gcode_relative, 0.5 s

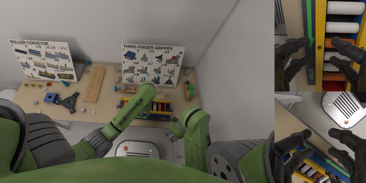R 216 -181 161, 0 0 -100, -70 72 0, 26, tips 18 -21 146, 18 21 147, -18 21 146, -18 -21 146. L 353 -24 80, -1 -1 -100, 100 0 -1, 33, tips 18 24 146, 18 -24 146, -18 -24 146, -18 25 146. Base. Camera 95 4 809, 47 4 -88, 8 -100 0

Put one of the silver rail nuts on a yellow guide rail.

T1 G91 G1 X0.0 Y0.0 Z0.0 A0.0 B0.0 C0.0 S25.7
T2 G91 G1 X42.8 Y85.5 Z25.8 A0.2 B-0.1 C3.6 S32.8
